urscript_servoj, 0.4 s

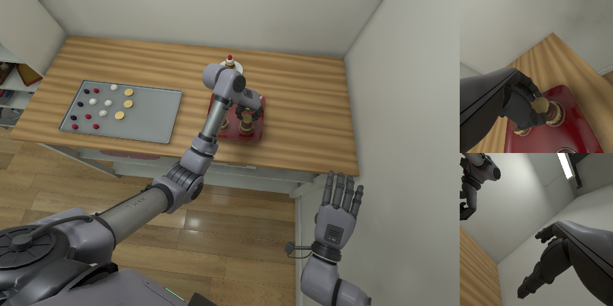R joints -29 20 141 162 12 -162, 416 -173 1003, 90 -3 -43, 42 30 86, 96, tips 15 -12 123, 26 105 124, 5 106 125, -16 106 122, -40 102 103. L joints 33 -5 86 27 -97 -49, 592 147 889, 0 0 -100, -50 87 0, 32, tips 15 -21 124, 22 -69 125, 5 -68 125, -12 -41 61, -27 -38 55. Torso joints 437. Base. Camera 210 26 1524, 32 17 -93, 46 -89 0
servoj([-0.5079, 0.3482, 2.4603, 2.8292, 0.2073, -2.8274]) # right
rq_move(0) # right
set_thumb([0.015, -0.012, 0.123]) # right
set_index([0.026, 0.105, 0.124]) # right
set_middle([0.005, 0.106, 0.125]) # right
set_ring([-0.016, 0.106, 0.122]) # right
set_little([-0.040, 0.102, 0.103]) # right
servoj([0.5763, -0.0812, 1.5046, 0.4705, -1.6977, -0.8619]) # left
rq_move(169) # left
set_thumb([0.015, -0.021, 0.124]) # left
set_index([0.022, -0.069, 0.125]) # left
set_middle([0.005, -0.068, 0.125]) # left
set_ring([-0.012, -0.041, 0.061]) # left
set_little([-0.027, -0.038, 0.055]) # left
set_torso([0.437])
set_base([0.000, 0.000, 0.0000])

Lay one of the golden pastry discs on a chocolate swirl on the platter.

servoj([-0.5082, 0.3492, 2.4607, 2.8297, 0.2075, -2.8268]) # right
servoj([0.5627, -0.0787, 1.4868, 0.4720, -1.6680, -0.8781]) # left
rq_move(208) # left
set_thumb([0.014, -0.026, 0.123]) # left
set_index([0.023, -0.067, 0.125]) # left
set_middle([0.005, -0.065, 0.124]) # left
set_ring([-0.011, -0.041, 0.061]) # left
